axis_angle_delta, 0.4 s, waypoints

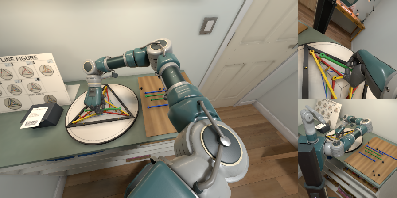R 487 -83 63, -8 7 -99, -68 72 11, 0, tips 17 37 106, 19 53 108, 6 43 66, -9 40 59, -20 38 54. Base. Head -45 51. Camera 108 -57 523, 44 -44 -78, -71 -71 0

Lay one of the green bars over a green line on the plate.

position: 0.0 -0.1 -0.6; rotation: -0.42 0.61 -0.67 0.7; thumb: 0.3 1.8 -1.1; index: 0.4 -1.7 -1.3; middle: 0.0 0.0 0.0; ring: 0.0 0.0 0.0; little: 0.1 0.0 0.0
base: 0.0 0.0 0.0
head: 0.1 0.0
